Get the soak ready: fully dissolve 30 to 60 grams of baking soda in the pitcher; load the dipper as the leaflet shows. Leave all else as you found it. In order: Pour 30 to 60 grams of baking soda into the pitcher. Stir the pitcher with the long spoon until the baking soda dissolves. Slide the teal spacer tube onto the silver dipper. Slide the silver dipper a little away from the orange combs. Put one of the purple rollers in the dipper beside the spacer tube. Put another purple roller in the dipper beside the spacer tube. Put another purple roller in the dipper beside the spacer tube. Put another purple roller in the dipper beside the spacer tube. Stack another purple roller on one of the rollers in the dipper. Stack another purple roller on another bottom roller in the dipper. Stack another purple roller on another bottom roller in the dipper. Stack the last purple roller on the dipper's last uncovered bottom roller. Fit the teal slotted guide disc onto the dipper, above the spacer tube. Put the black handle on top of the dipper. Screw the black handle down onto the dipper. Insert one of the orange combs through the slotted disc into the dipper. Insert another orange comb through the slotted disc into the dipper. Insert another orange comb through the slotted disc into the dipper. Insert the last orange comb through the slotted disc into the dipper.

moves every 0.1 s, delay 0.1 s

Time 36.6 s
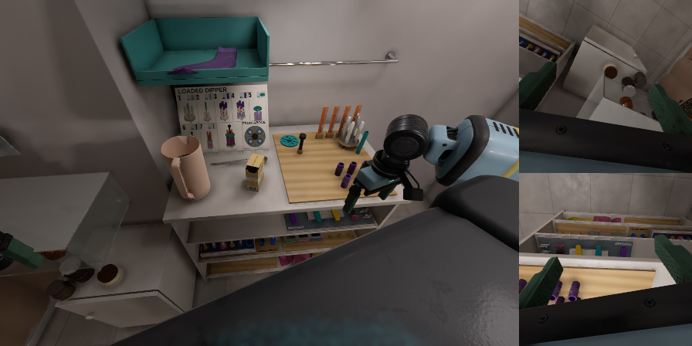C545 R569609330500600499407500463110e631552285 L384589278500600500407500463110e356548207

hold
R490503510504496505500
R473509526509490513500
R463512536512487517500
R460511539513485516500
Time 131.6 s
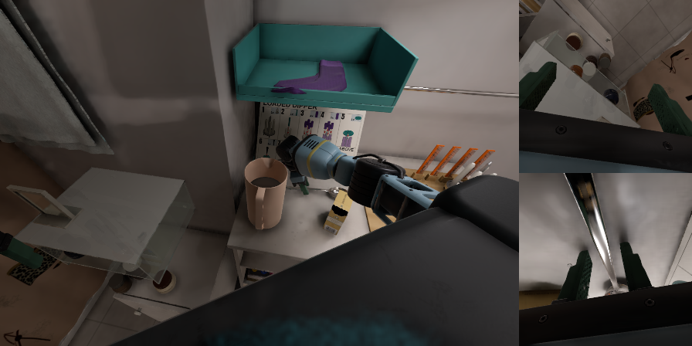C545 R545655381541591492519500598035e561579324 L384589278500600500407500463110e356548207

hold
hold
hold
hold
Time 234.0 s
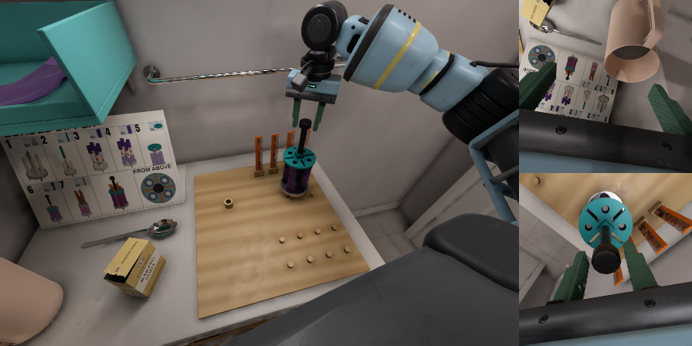C545 R527570362500600500403500523042e588534320 L391548259484590540407500463110e359545191

R500500500500446499500
R500501500500446500500e500500500
R499500500500446500500
R500499500501446500500
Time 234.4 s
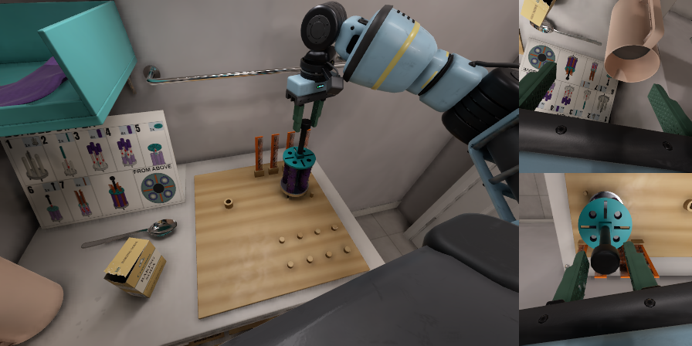C545 R526570363500600500423500437042e588534320 L391548259484590540407500463110e359545191

R500501500500446500500
R500500500500447499500e500498500
R500501500501447499500
R500500500501446500500
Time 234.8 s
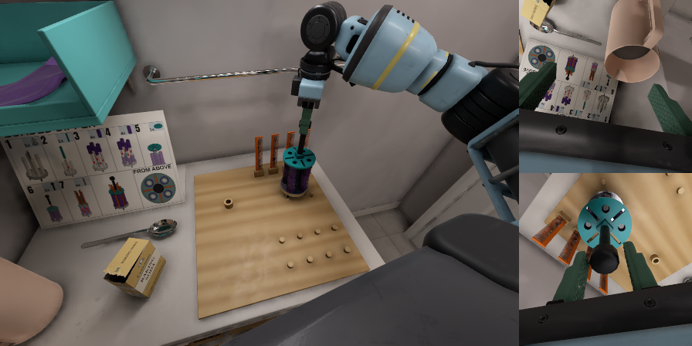C545 R526570362500600500482500402042e588534320 L391548258484590540407500463110e359545191

R500499500500446500500
R500500500500446499500e499499500
R500500500500446499500
R500500500500446500500
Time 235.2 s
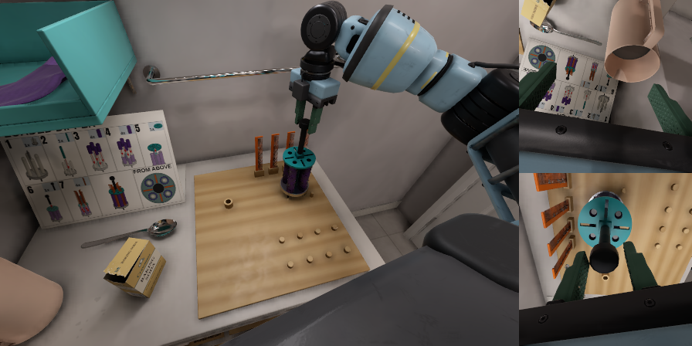C545 R526570363500600500568500427042e588534320 L391548259484590540407500463110e359545191

R500501500500447500500
R500500500501447500500e501498500
R500500500501446500500
R500500500500446499500
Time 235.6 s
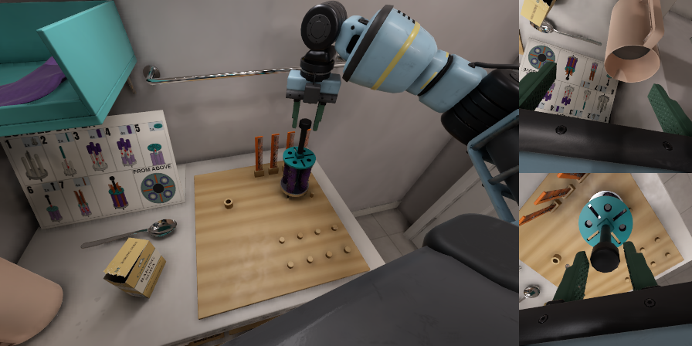C545 R527570362500600500600500499042e588534320 L391548258484590540407500463110e359545191

R500500500500446499500
R500500500500459500500e501499499
R500500500500480500500
hold
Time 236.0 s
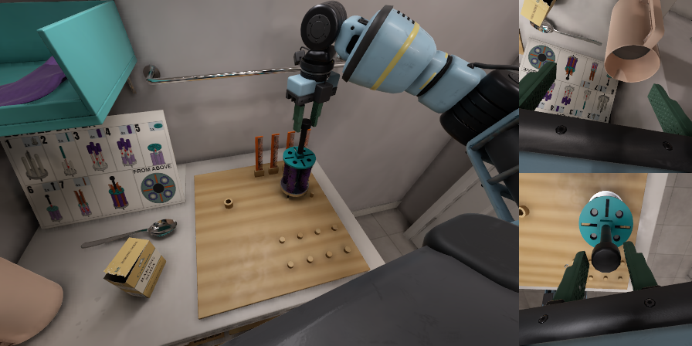C545 R526570363500600500585500553042e588535320 L391548259484590540407500463110e359545191

hold
R500500500500501500484
hold
hold
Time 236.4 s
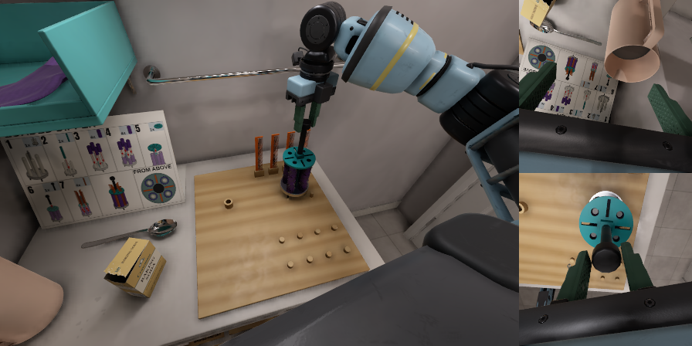C545 R526570363500600500584500554031e588534320 L391548259484590540407500463110e359545191

hold
R500501500
R500503500500500500495
R500504500500512500500
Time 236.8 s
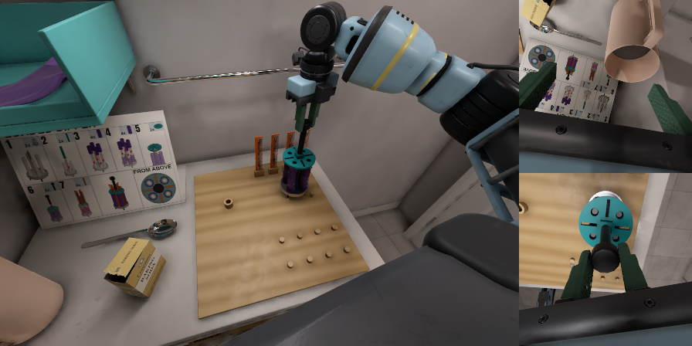C545 R526570363500600500584500554030e588535320 L391548259484590540407500463110e359545191

R500504500500534500500
R500504500500549500500
R500504500500553500500e501499500
R500504500499554500500e502498499
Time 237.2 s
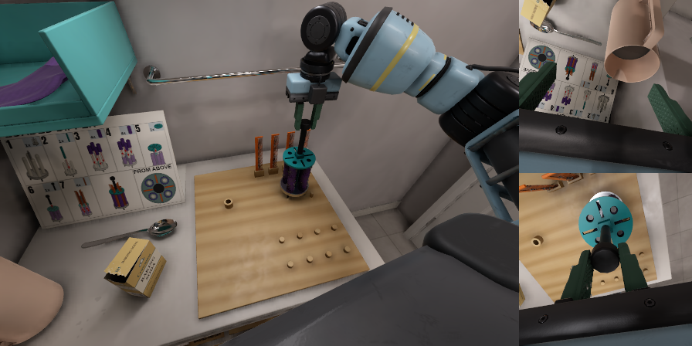C545 R526570363500600500600500494030e588534320 L391548259484590540407500463110e359545191

R500504500499555501500e501500500
R500504500500555501500e501501500
R500504500500554501500e501502500
R500504500499554501500e500501500
